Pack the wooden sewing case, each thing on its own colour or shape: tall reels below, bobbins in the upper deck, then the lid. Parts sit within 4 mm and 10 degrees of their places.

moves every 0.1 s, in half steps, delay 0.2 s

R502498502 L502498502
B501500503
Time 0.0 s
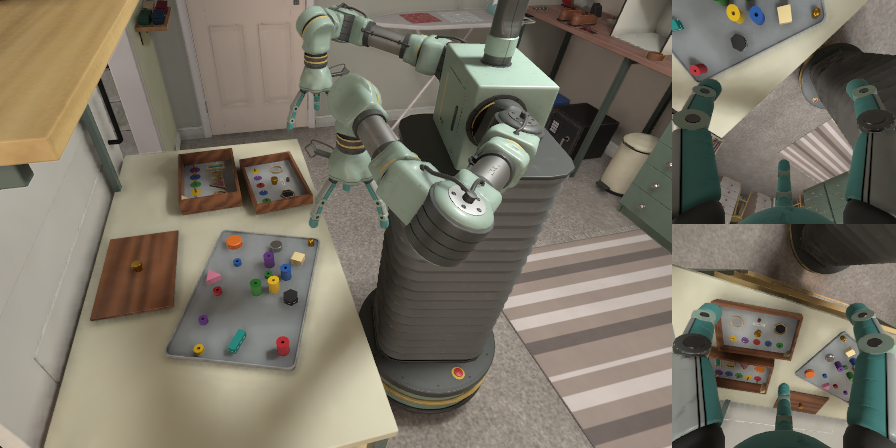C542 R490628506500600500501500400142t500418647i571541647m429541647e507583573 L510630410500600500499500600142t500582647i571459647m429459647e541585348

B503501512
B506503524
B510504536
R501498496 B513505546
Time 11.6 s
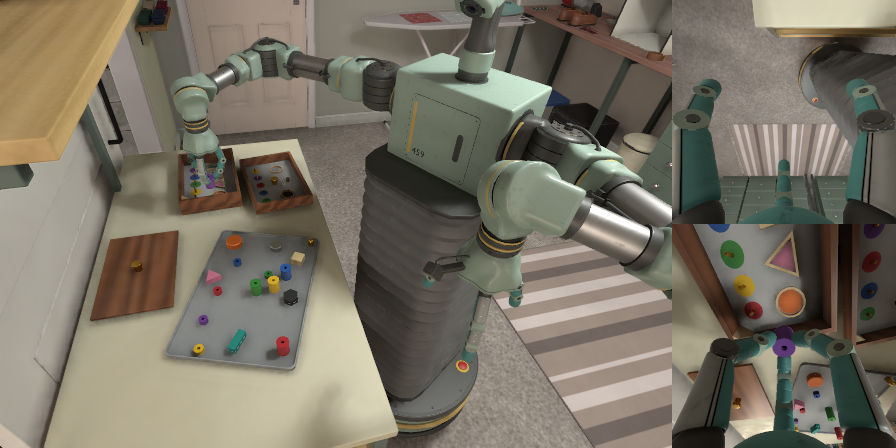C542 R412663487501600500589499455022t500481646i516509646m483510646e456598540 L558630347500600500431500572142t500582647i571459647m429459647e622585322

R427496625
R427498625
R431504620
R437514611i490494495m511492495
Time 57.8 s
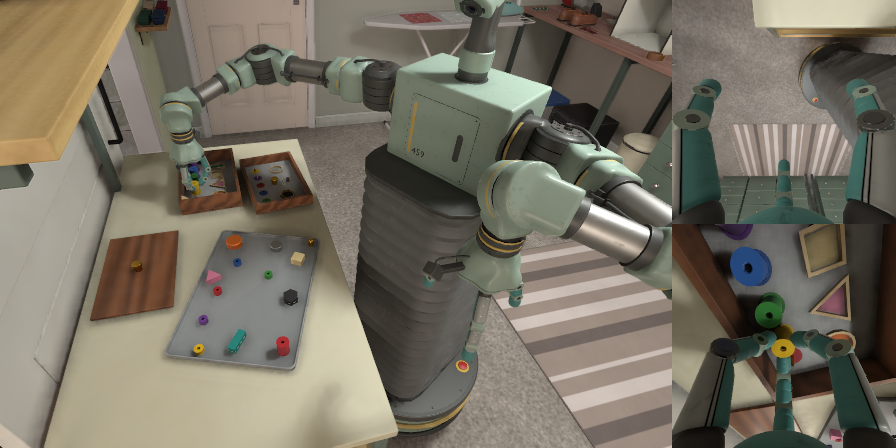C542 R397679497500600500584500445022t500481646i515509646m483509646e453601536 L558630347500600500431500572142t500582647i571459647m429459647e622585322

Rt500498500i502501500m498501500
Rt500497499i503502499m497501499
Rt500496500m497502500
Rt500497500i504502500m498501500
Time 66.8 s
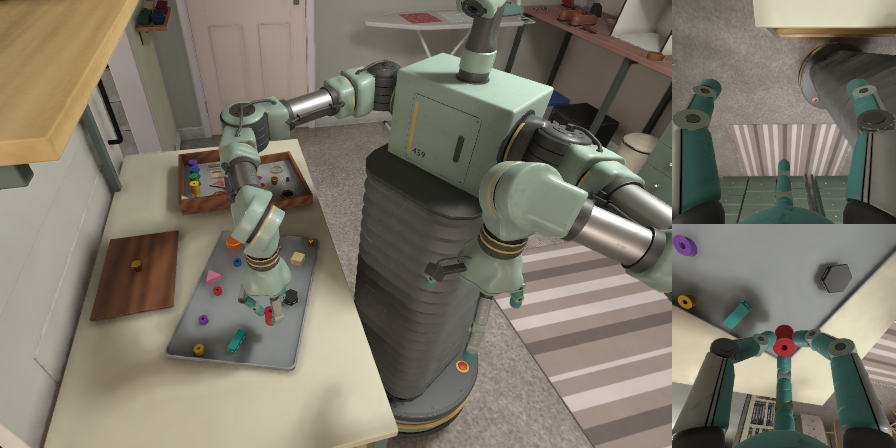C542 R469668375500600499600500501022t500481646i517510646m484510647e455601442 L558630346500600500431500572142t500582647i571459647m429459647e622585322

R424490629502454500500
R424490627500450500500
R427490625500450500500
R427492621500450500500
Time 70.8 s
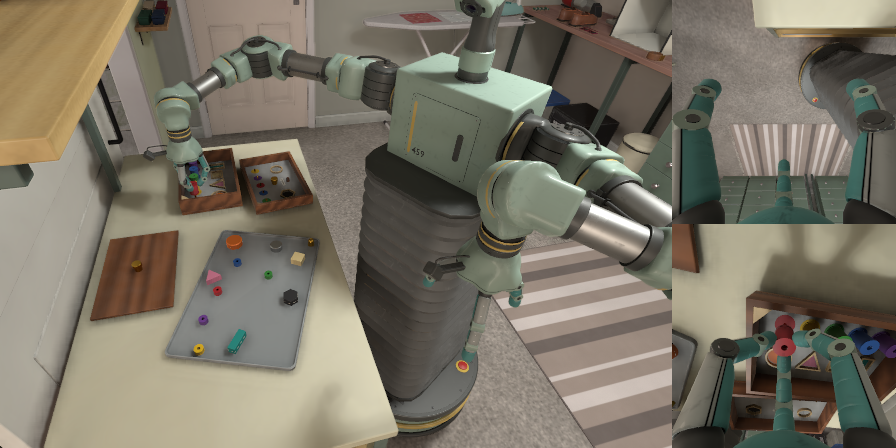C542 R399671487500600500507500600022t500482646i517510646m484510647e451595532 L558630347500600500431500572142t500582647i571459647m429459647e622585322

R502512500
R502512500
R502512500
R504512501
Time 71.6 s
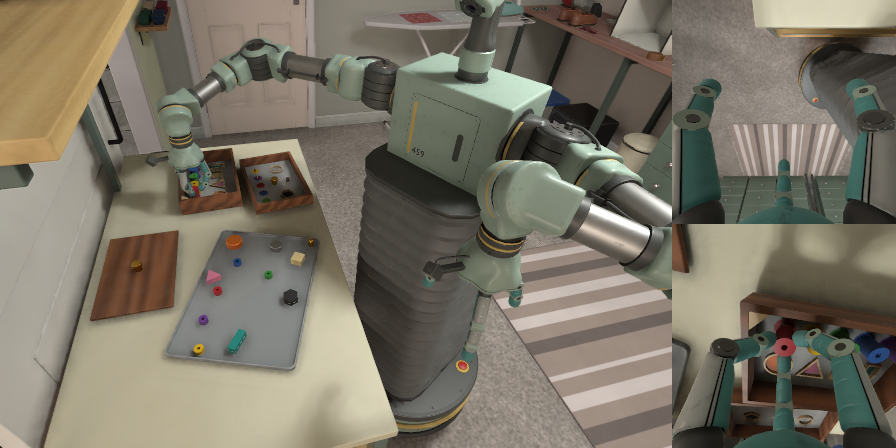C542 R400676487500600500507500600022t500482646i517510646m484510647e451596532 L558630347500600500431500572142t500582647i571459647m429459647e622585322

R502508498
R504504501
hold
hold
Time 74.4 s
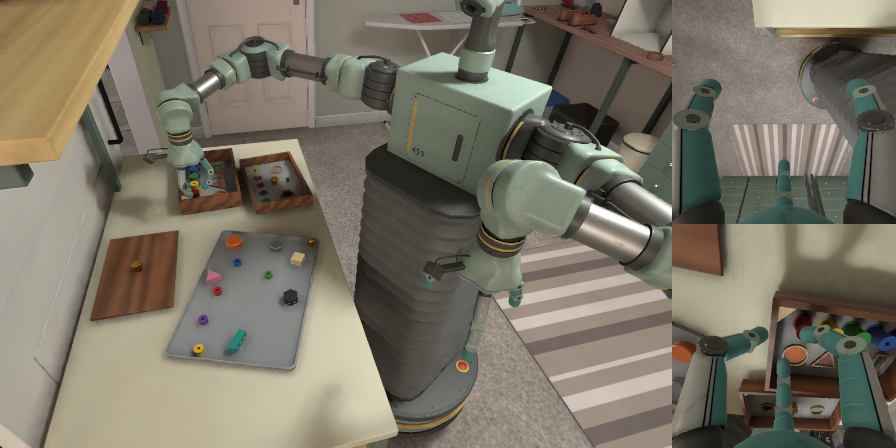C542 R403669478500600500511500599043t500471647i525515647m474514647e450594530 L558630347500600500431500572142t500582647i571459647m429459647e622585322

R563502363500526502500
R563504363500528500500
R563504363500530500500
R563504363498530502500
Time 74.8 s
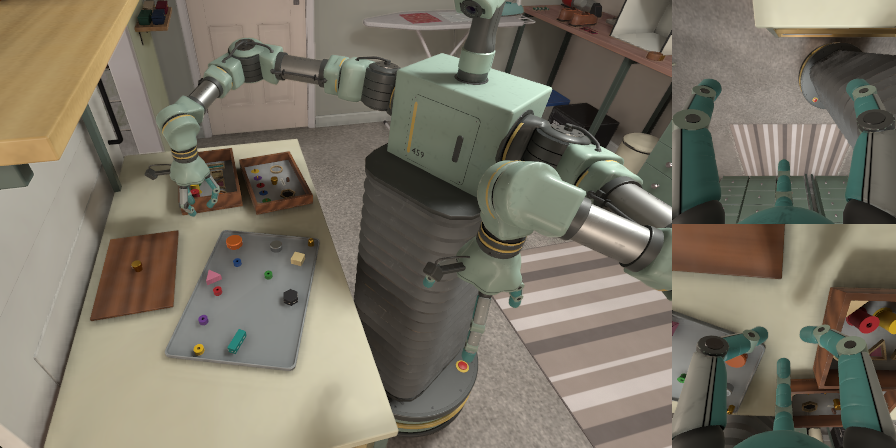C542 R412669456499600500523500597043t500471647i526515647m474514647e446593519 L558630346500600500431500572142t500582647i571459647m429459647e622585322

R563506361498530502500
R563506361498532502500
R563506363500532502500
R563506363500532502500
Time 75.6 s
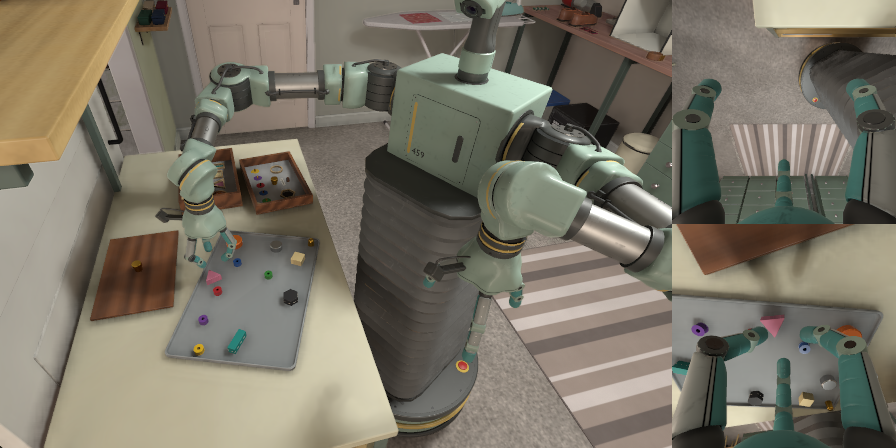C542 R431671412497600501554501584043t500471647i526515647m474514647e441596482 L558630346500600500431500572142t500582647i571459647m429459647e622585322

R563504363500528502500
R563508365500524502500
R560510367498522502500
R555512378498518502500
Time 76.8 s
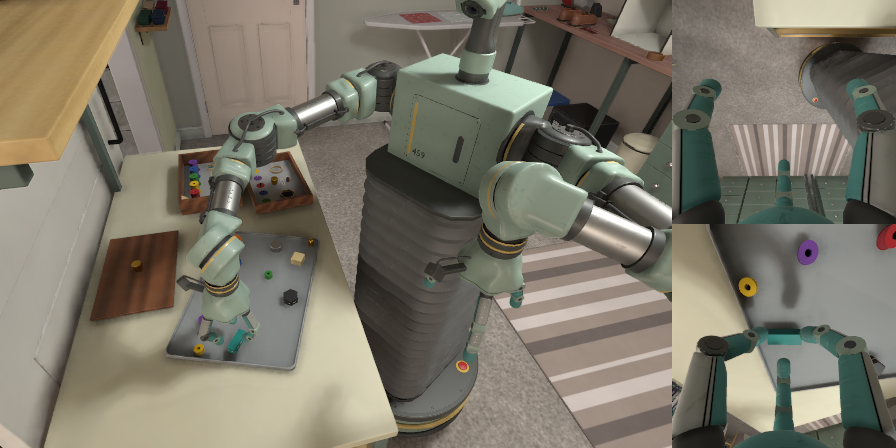C542 R451678366497600501575502566043t500471647i526515647m474514647e460604435 L558630346500600500431500572142t500582647i571459647m429459647e622585322

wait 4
R499498506
R499498508
hold
hold
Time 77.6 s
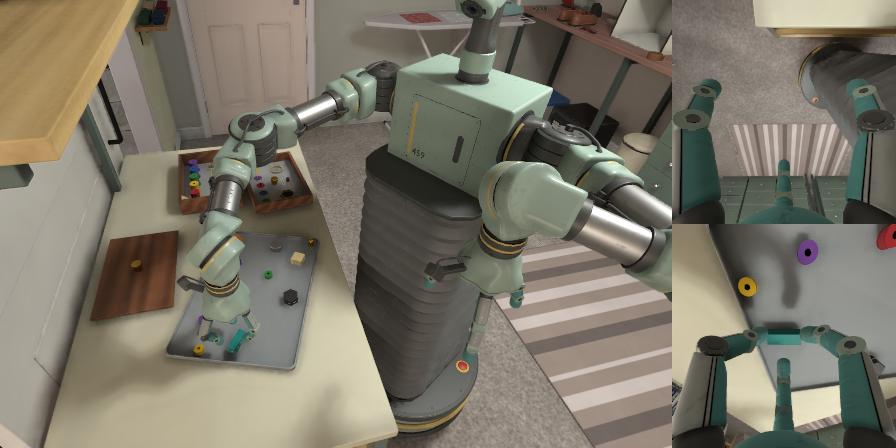C542 R451678366497600501575502566043t500471647i526515647m474514647e460604435 L558630346500600500431500572142t500582647i571459647m429459647e622585322

hold
hold
R501502504
R499506504
R499510504
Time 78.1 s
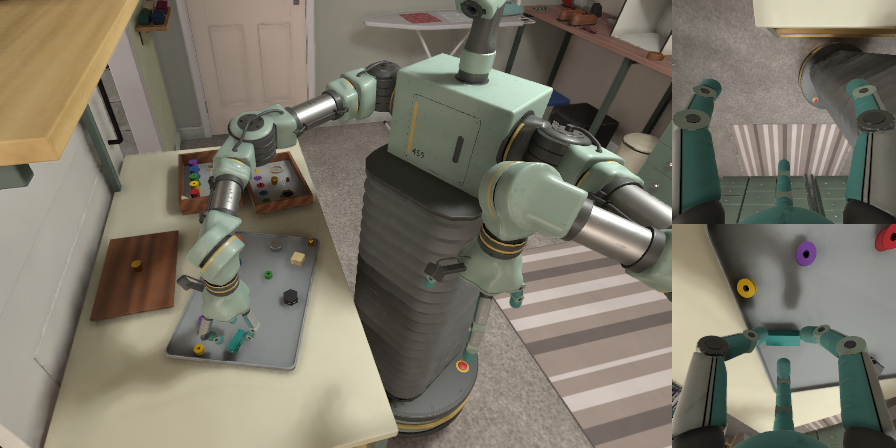C542 R451678367497600501575502566043t500471647i526515647m474514647e460604435 L558630346500600500431500572142t500582647i571459647m429459647e622585322

R499512504
R501512504500502500500
R501512504
R501512504
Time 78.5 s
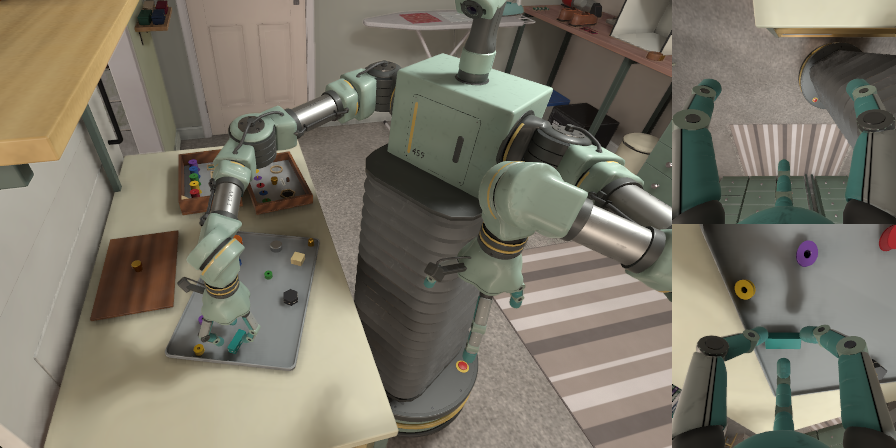C542 R450680367497600501575502566043t500471647i526515647m474514647e460605435 L558630346500600500431500572142t500582647i571459647m429459647e622585322

R501512504
R501512504
R502512502
hold
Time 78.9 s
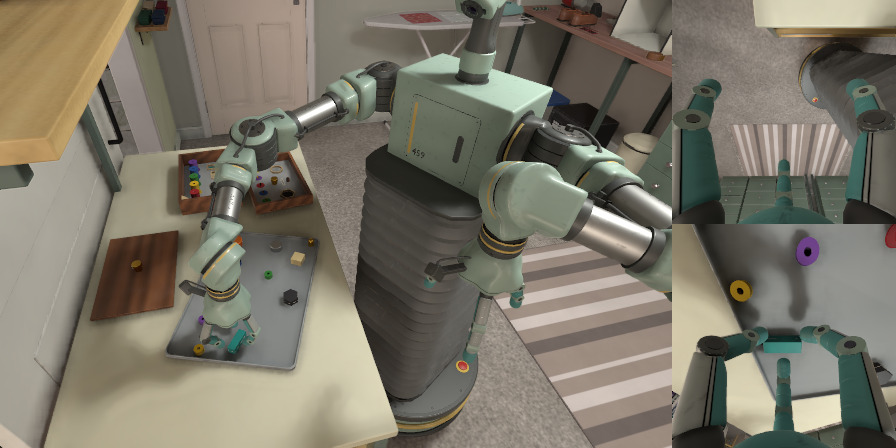C542 R450682367497600502576501565043t500471647i526515647m474514647e460606435 L558630346500600500431500572142t500582647i571459647m429459647e622585322

hold
R499500504
hold
hold
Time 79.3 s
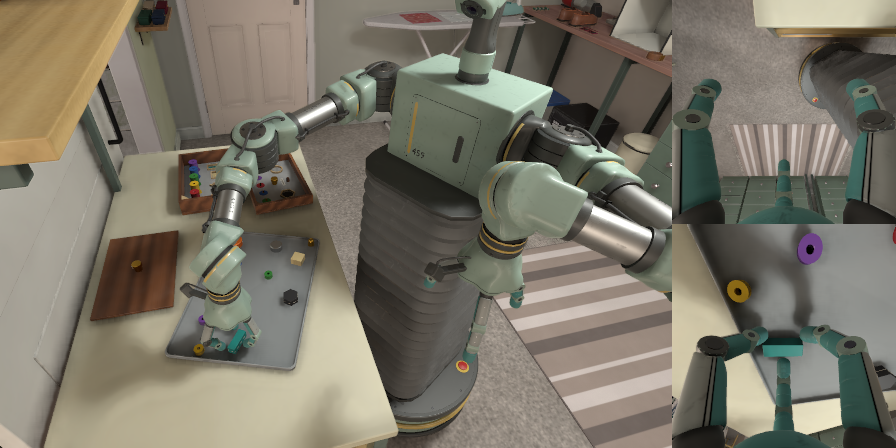C542 R451684367497600502576501565043t500471647i526515647m474514647e461607435 L558630346500600500431500572142t500582647i571459647m429459647e622585322

hold
Rt500505500i495497500m506497500
hold
Rt500505500i495497500m506497500
Rt500505500i495497500m506497500
Rt500505500i495497500m506497500
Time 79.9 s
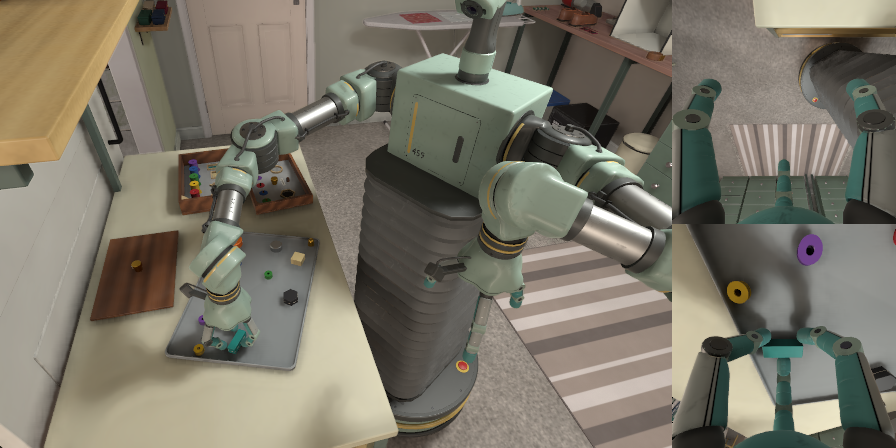C542 R450684367497600502576501565034t500475647i522512647m479512647e461608435 L558630346500600500431500572142t500582647i571459647m429459647e622585322

Rt500505500i495497500m506497499
Rt500501500i494497500m502499499
Ri494497499
Ri493496499
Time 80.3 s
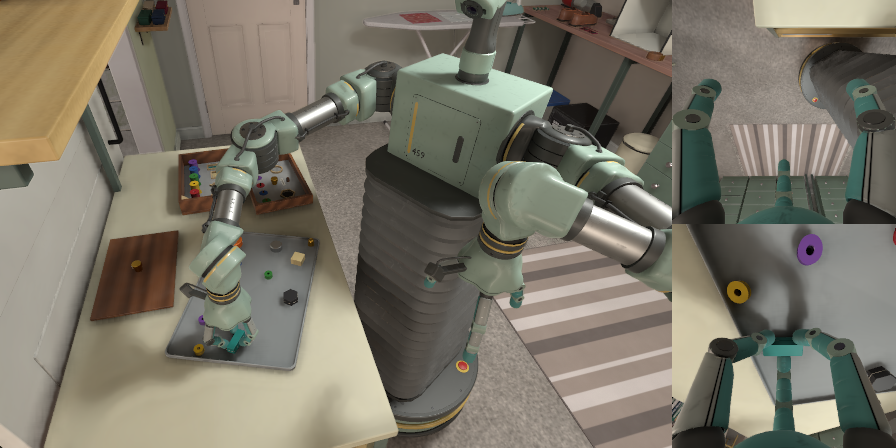C542 R450684367497600502576501565025t500479647i518510648m482510648e461608435 L558630346500600500431500572142t500582647i571459647m429459647e622585322

Ri495498499
Rt500505498i493497496m508497497
Rt500509496i488494493m513494494
Rt500512495i484492491m518491491
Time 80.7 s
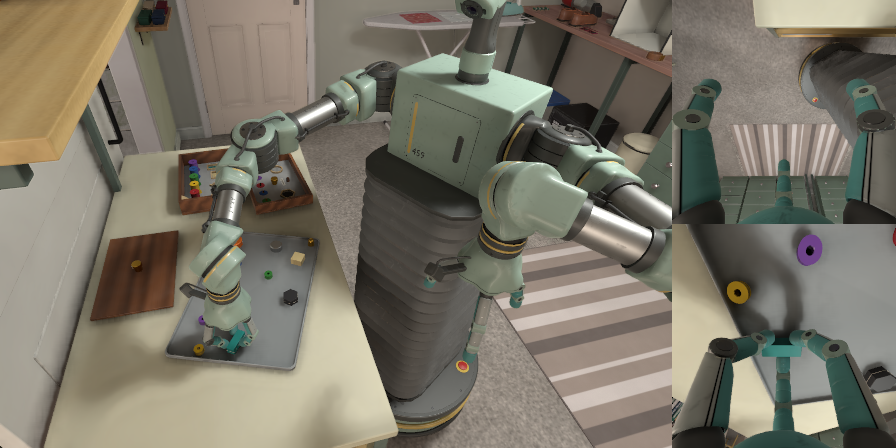C542 R450684367497600502576501565023t500479647i515508648m481510648e461608435 L558630346500600500431500572142t500582647i571459647m429459647e622585322

Rt500509496
R501492504i488497494
R501480504i491502497m516490492
R501464506i492506498m515488491
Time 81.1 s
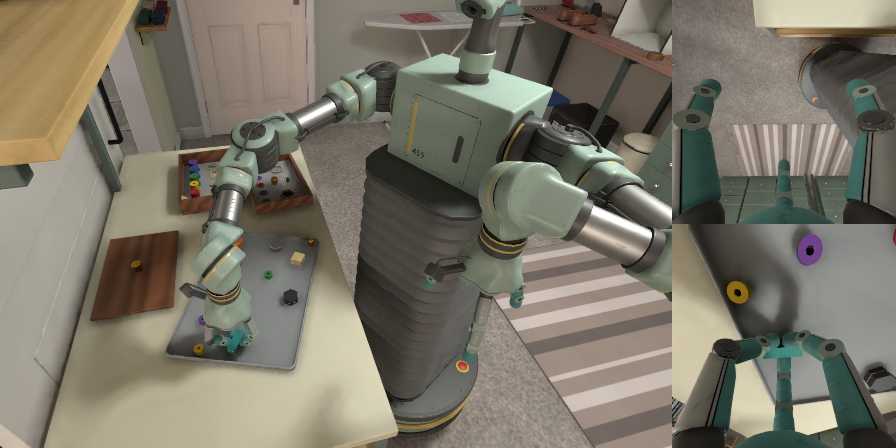C542 R450684367497600502576501565013t500486644i509500643m483511647e461608435 L558630346500600500431500572142t500582647i571459647m429459647e622585322

R498446516
R494438531500502500500i491506498m515487491
R486436557500504500500t500504498i490507497
R479444582500508500500i490507498m515486491
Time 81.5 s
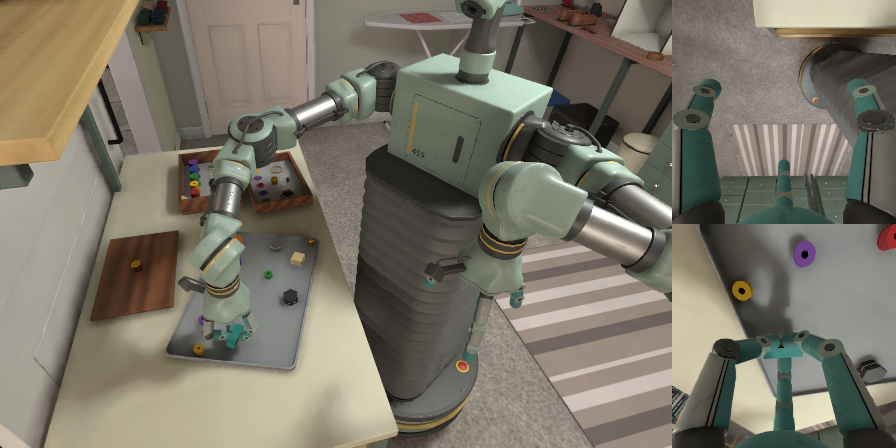C542 R450678368497600501576502565013t500486644i509500644m483511647e460605436 L558630346500600500431500572142t500582647i571459647m429459647e622585322

R469456609500512500500i491507498
R465470628500516500500t500505498i491499496m517491492
R461482640500518500500
R462490644500520500500
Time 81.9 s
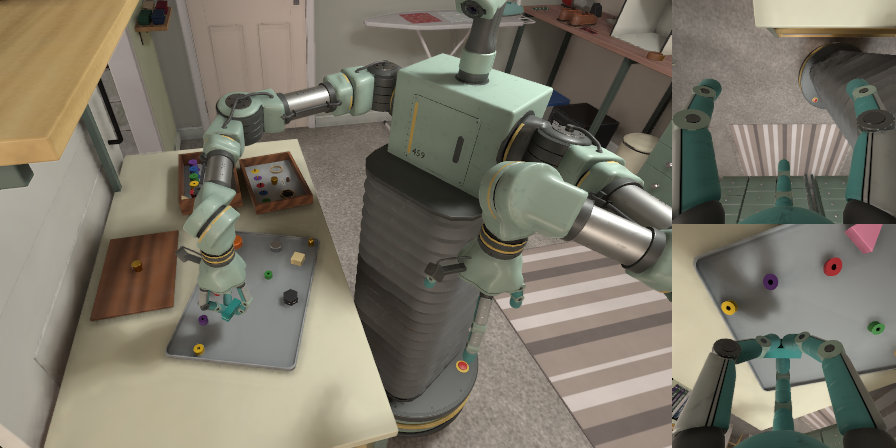C542 R447670380496600502579502561013t500486644i508502644m481509648e452598447 L558630346500600500431500572142t500582647i571459647m429459647e622585322

R462492646500522498500i491500495m517490491
R462494646500524498500m516489491
R460494646500524500500
R460494644500524500500i491501496
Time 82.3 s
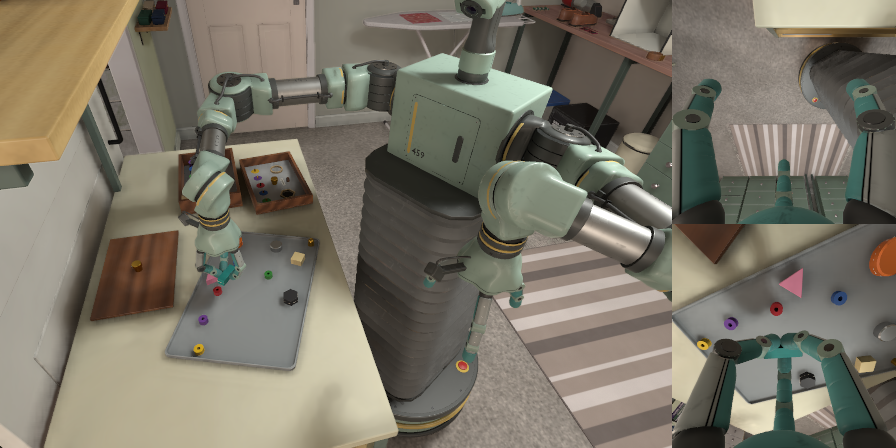C542 R440669403497600502585502552013t500487644i509500643m482511647e444596469 L558630346500600500431500572142t500582647i571459647m429459647e622585322

R462494644500526500500
R462496644500528500500m515489492
R462496646500528500500i490502497
R462496646502528500500i490502496
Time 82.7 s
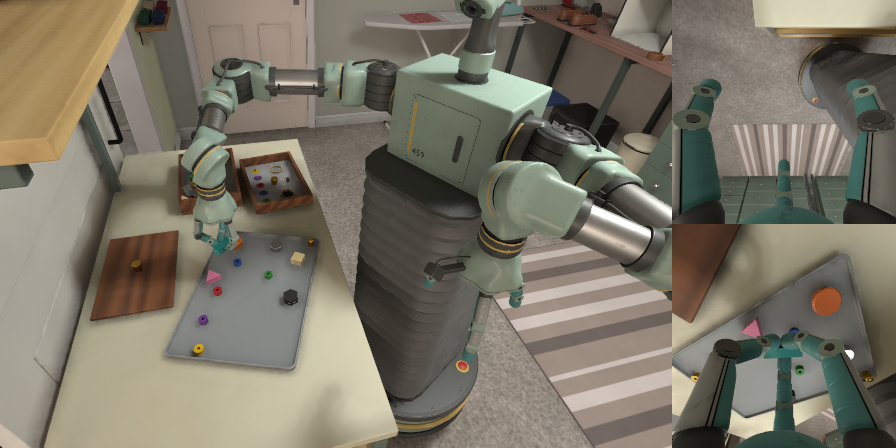C542 R434668426497600502592502540013t500486644i509499643m482511647e441595491 L558630346500600500431500572142t500582647i571459647m429459647e622585322

R462494644502528498500m515488491
R462494644502528498500
R462494644500530500500
R462494644500528500500
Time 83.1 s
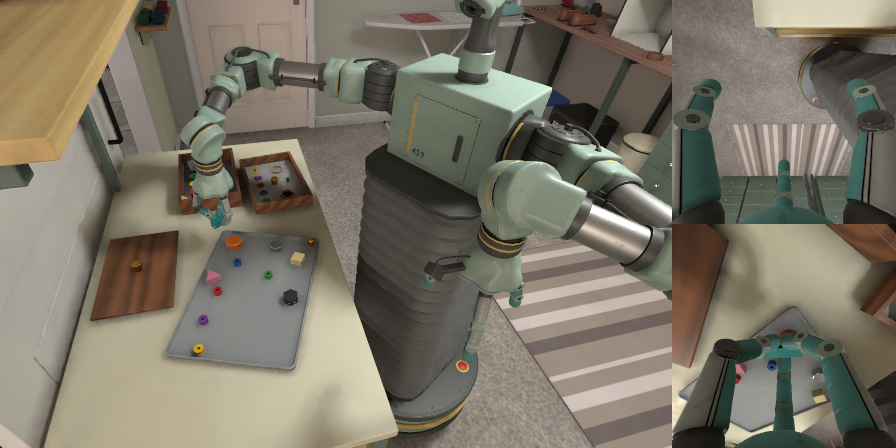C542 R427668449497600502597502525013t500486644i509499643m482510647e444596513 L558630347500600500431500572142t500582647i571459647m429459647e622585322

R462494644500528500500
R460494644500528500500
R463494642500528500500t500506497i491503496
R463494642502526500500
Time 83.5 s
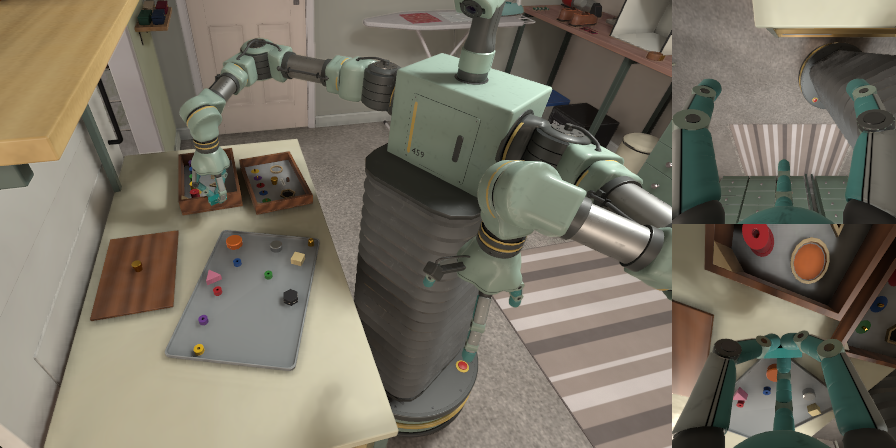C542 R421667472498600502600502510013t500486644i509499643m482510647e451596531 L558630347500600500431500572142t500582647i571459647m429459647e622585322

R463494642502526500500
R462494644502524500500
R462494644500522500500
R462496644500522502500
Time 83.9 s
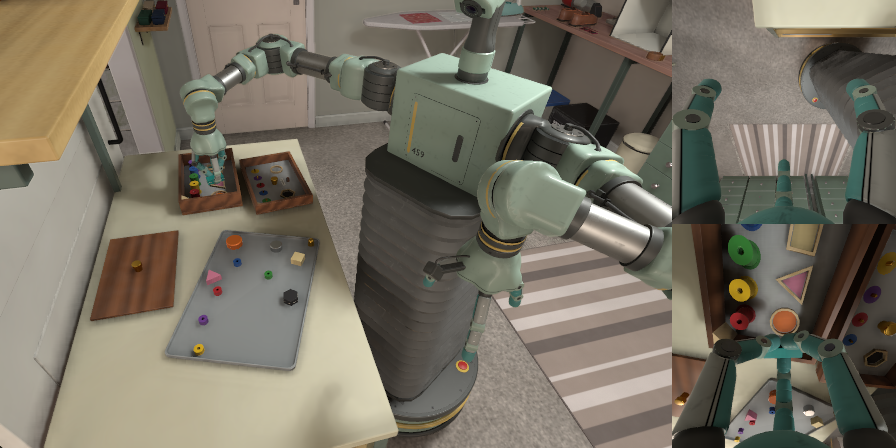C542 R415667494499600503600501495013t500487644i509500643m482510647e459597545 L558630347500600500431500572142t500582647i571459647m429459647e622585322

R463502642500520502500i490504497m515487491
R466510637502518502500
R470522619502514500500
R477534598502510500500
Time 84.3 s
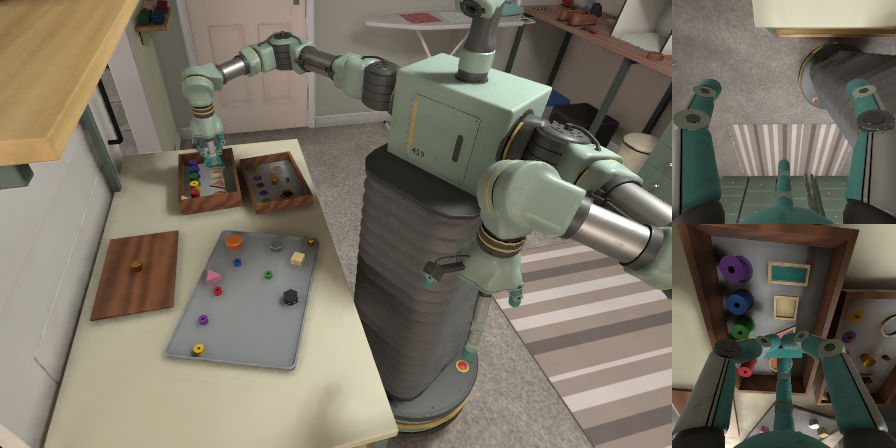C542 R408667517499600503599502483013t500487644i509500643m482510647e467598554 L558630347500600500431500572142t500582647i571459647m429459647e622585322

R483546566500506500500
R490550543
R495542522
R501528510
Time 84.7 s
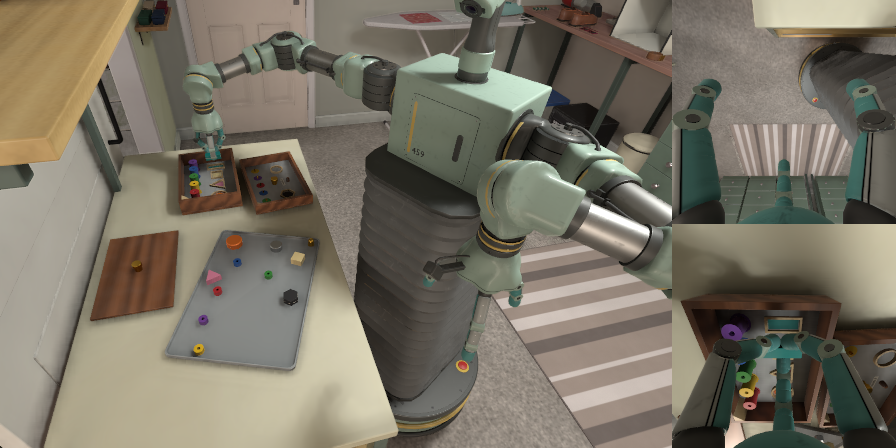C542 R404673532500600503597501478013t500487644i508500643m481510647e469598556 L558630347500600500431500572142t500582647i571459647m429459647e622585322

hold
R504504501
hold
hold
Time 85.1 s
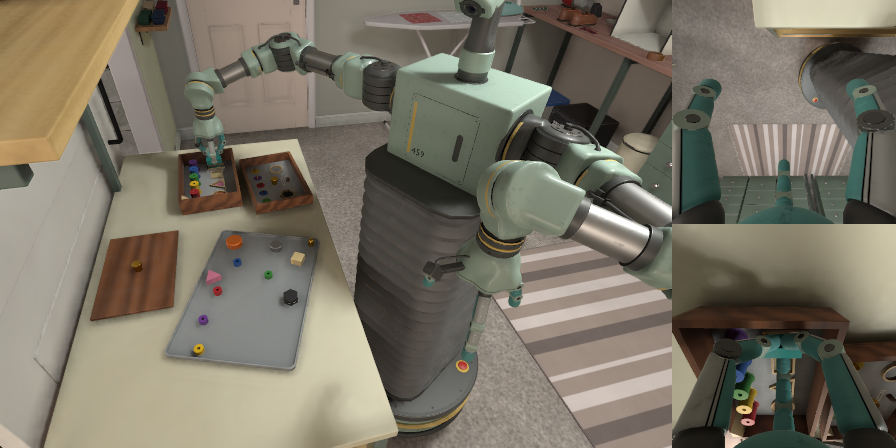C542 R404678534499600503597501477013t500487644i508500643m481510647e468598555 L558630347500600500431500572142t500582647i571459647m429459647e622585322

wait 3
R504496497
hold
R504496497
Ri491505497m516488491
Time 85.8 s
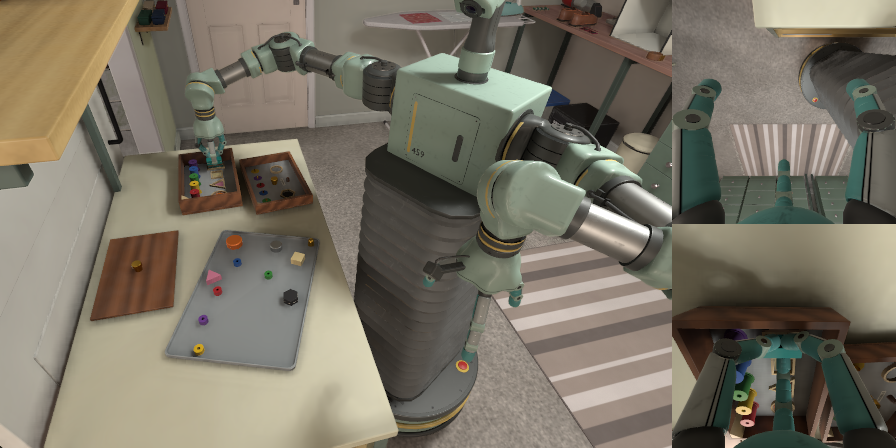C542 R404679534499600503597501477013t500487644i508500643m481510647e468598555 L558630347500600500431500572142t500582647i571459647m429459647e622585322

hold
hold
R500496500t500505498i492499496m518491491
R498498500
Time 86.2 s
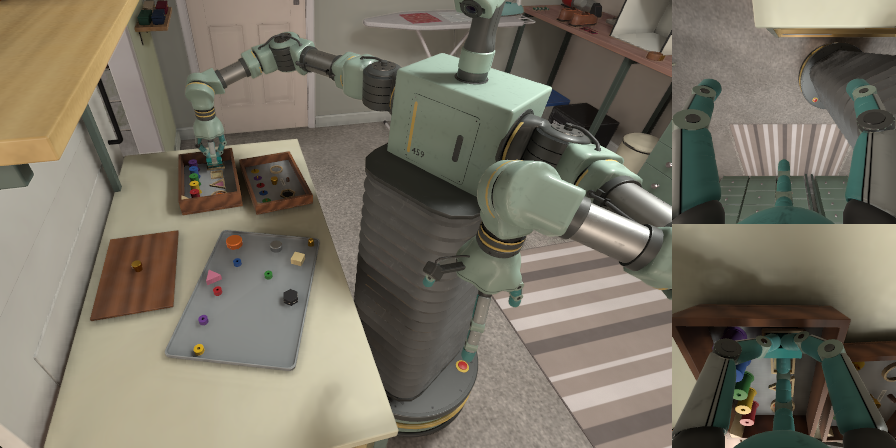C542 R404678534499600503597501477013t500487644i508500643m481510647e468598555 L558630347500600500431500572142t500582647i571459647m429459647e622585322

R496502497
R494504497i491501496m515489492
R496506497i490502496
R498508498m514488492
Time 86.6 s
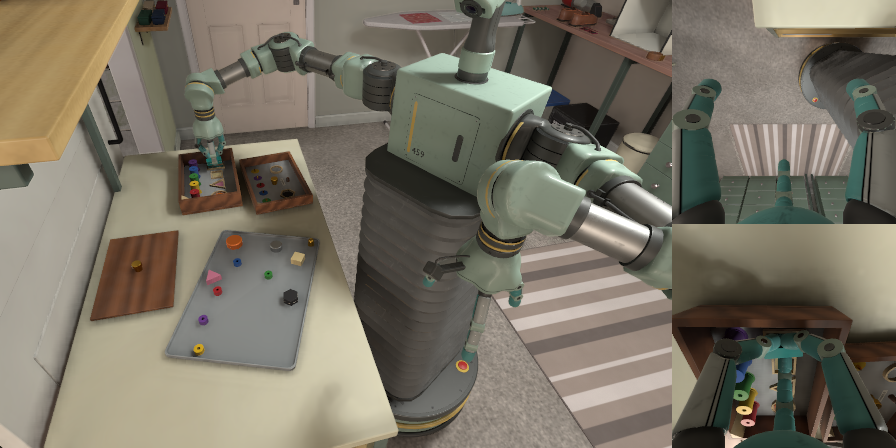C542 R403679534499600503597501477013t500487644i509499643m483511647e467599554 L558630347500600500431500572142t500582647i571459647m429459647e622585322

R500508498
R500508500
R502506500
hold
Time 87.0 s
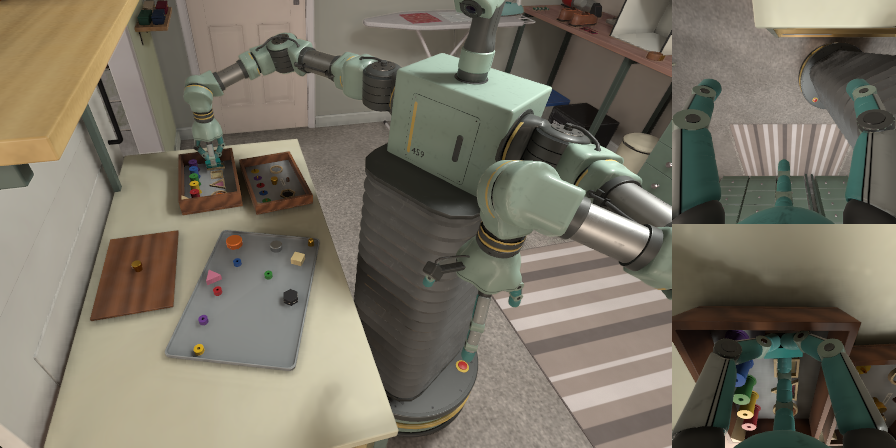C542 R402680533499600503597501477013t500487644i509499643m482511647e466599553 L558630347500600500431500572142t500582647i571459647m429459647e622585322

Ri490502496m514488492
hold
hold
R502500498506500503500t500503499i495501498m508493496
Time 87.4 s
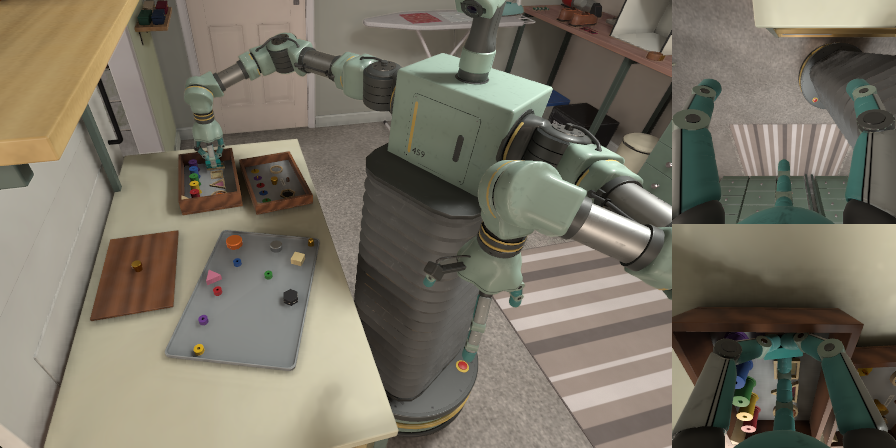C542 R402681533499600503597502477013t500487644i509499643m483511647e466599553 L558630347500600500431500572142t500582647i571459647m429459647e622585322

R502500498512500504500t500501500i499500500m501499500
Rt500499500i501501500m499501500
R502500498t500497500i502501500m498501500
Rt500495500i503502500m497501500
R502500498502500500500
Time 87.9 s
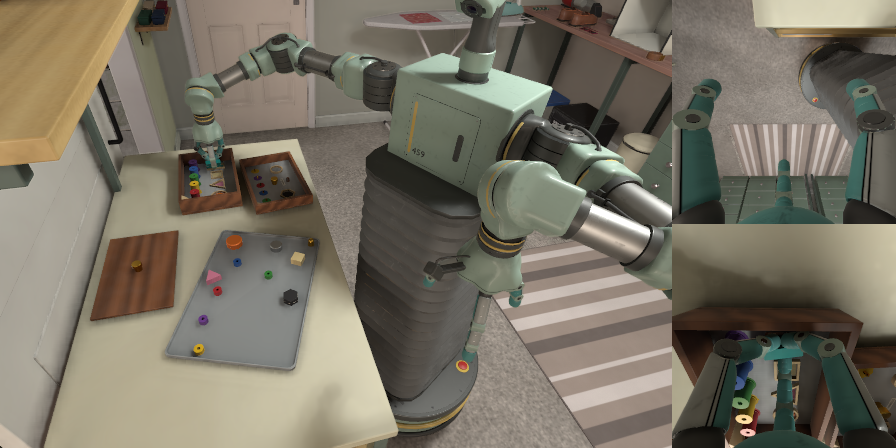C542 R402681533498600507597504477015t500487644i510500643m481512648e466599553 L558630347500600500431500572142t500582647i571459647m429459647e622585322

Rt500498500
R504496501t500496501i508507502m499500499
R504494501t500495502i508509503
Rt500495502i507508502m500499499
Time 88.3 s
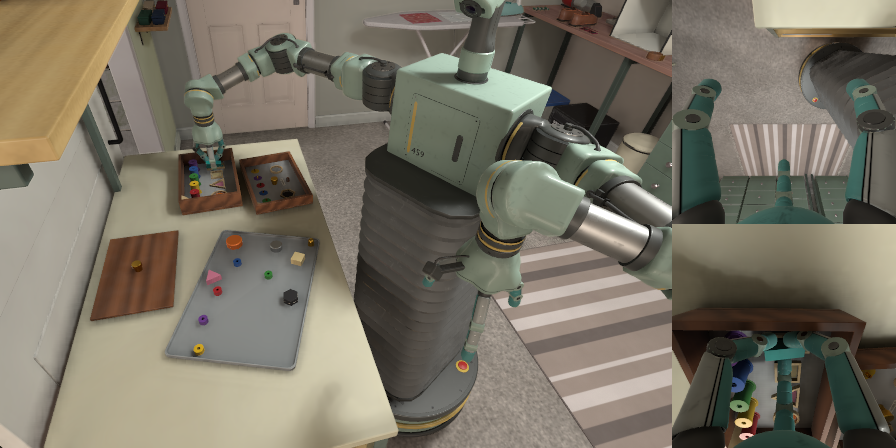C542 R402682533498600508597504477021t500482644i512501643m479513648e466599553 L557630347500600500431500572142t500582647i571459647m429459647e622585322

Ri504505501
Ri502503501
R502494500t500499500
R502490500
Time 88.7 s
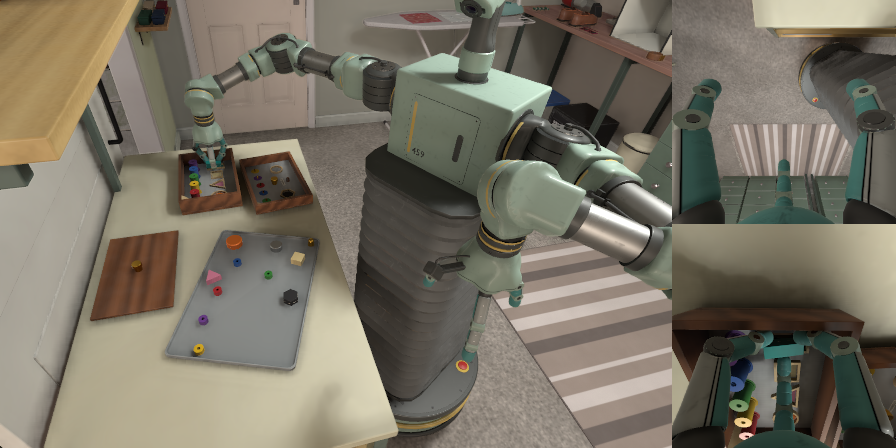C542 R402681533497600508597504477032t500477646i520510646m479512647e466599553 L558630347500600500431500572142t500582647i571459647m429459647e622585322

R504486501
R504480501
R504470501
R504458497t500495500i504503500m496502500
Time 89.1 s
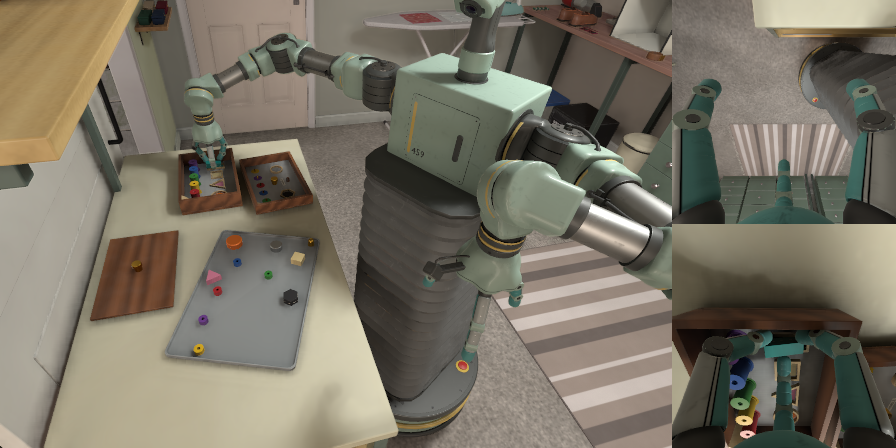C542 R402680533498600508597504477033t500476646i521512647m479512647e466599553 L558630347500600500431500572142t500582647i571459647m429459647e622585322

R512448485500498500500t500491500i508505500m493504500
R522442471500494500500
R541446447500488500500
R561456423500480500500
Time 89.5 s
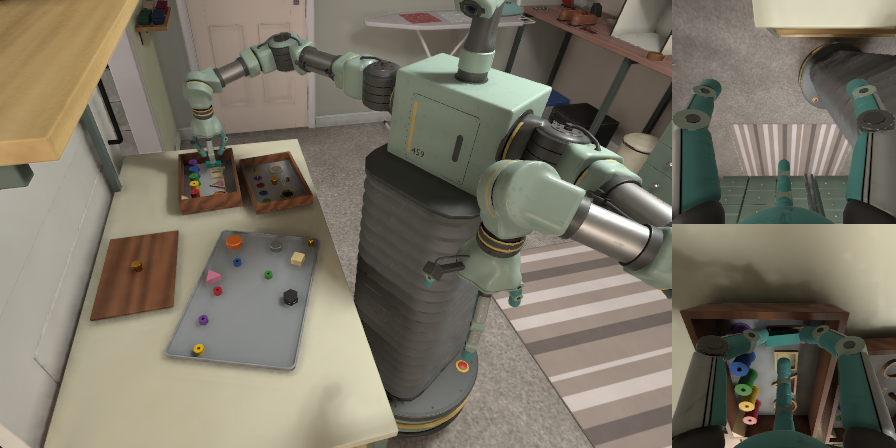C542 R403674532497600508597504478045t500469646i526515647m474515647e467598554 L558630347500600500431500572142t500582647i571459647m429459647e622585322

R576470401498470498500
R586482388498462498500
R589492381499456496500
R591498379499452496500
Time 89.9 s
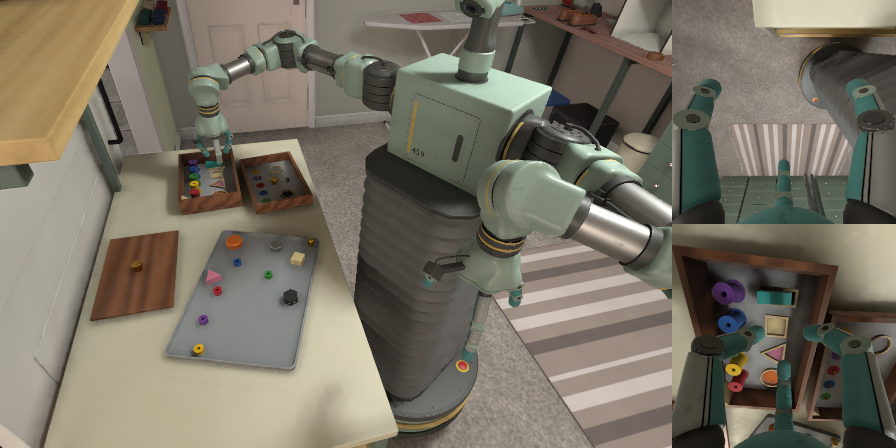C542 R412668520497600508599504489050t500467646i529517647m472516647e470597557 L558630347500600500431500572142t500582647i571459647m429459647e622585322

R591502381499450496500
R588502385498450498500
R586502386496448497500
R585500390497448496500
